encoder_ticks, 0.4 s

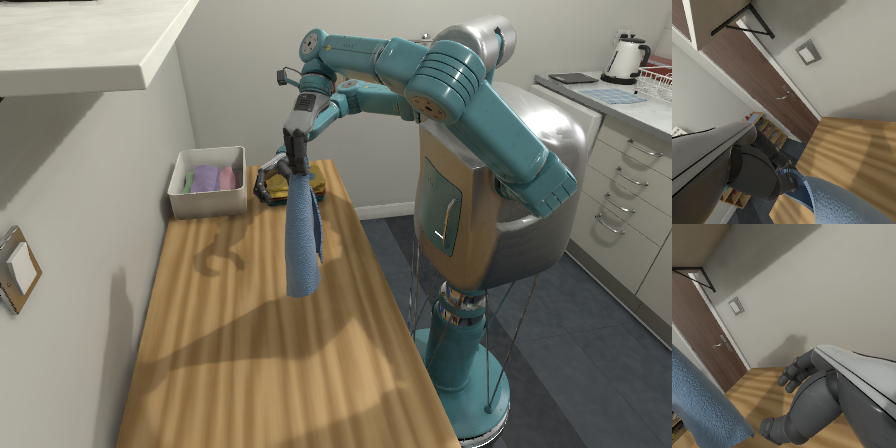R joints 81 65 -89 106 140 -16 10, 522 -144 224, -11 91 -41, 99 12 0, 47, tips 15 16 125, 21 78 125, 4 78 125. L joints 142 4 -110 80 101 -111 123, 502 88 412, 5 8 -100, -47 -88 -9, 0, tips 14 -39 124, 21 -50 125, 4 -49 127. Torso joints 277. Base. Camera 613 806 772, -21 -80 -56, -97 25 0
2974,2787,1039,3259,3643,1865,2159,47,15,16,125,21,78,125,4,78,125,3666,2095,801,2960,3194,786,3448,0,14,-39,124,21,-50,125,4,-49,127,277,0,0,2048

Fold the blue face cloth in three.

2857,2761,1139,3226,3717,1842,2060,47,15,16,125,21,78,125,4,79,125,3675,2077,779,2937,3223,785,3465,0,21,-80,101,18,-22,109,6,-33,117,278,0,0,2048
